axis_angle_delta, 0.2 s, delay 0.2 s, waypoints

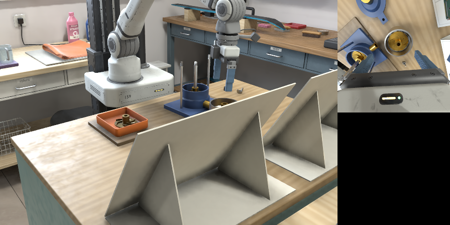R 665 63 158, -3 -5 -100, 94 -35 -1, 110. Camera 1540 -668 532, -79 48 -39, 52 85 0

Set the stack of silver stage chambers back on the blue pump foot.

position: 1.6 0.0 -3.0; rotation: 0.37 -0.18 0.91 7.1
